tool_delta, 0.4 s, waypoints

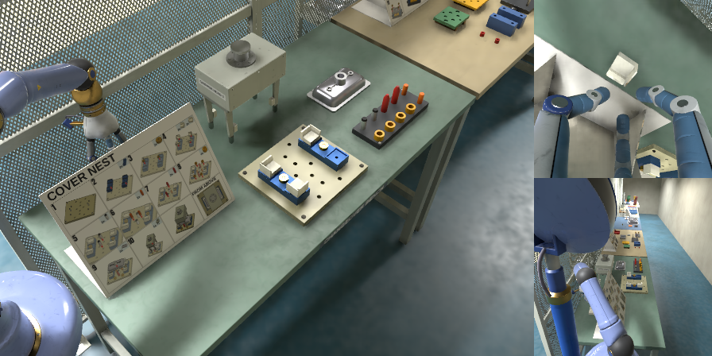R -402 1031 938, 15 97 -20, 65 6 76, 37, tips 0 -27 147, 23 13 147, -23 13 147. Base. Camera 1146, 0 76 65, 100 0 0

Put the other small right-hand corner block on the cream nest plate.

R500508525505522506501t500501500i501500500m499500501 B500500499
